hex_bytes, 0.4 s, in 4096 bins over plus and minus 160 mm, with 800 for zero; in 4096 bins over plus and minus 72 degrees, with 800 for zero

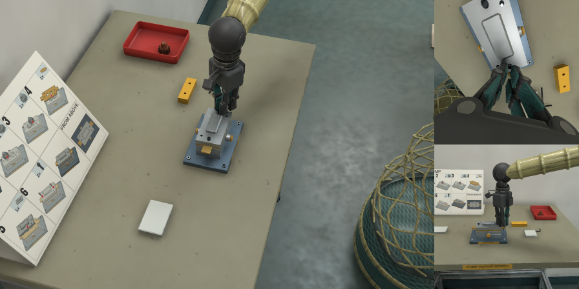R 24 1036 1025, 0 100 1, -59 -1 81, 9. Camera 1132, 0 76 65, 100 0 0

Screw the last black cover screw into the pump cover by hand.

8168788067F2809539C98
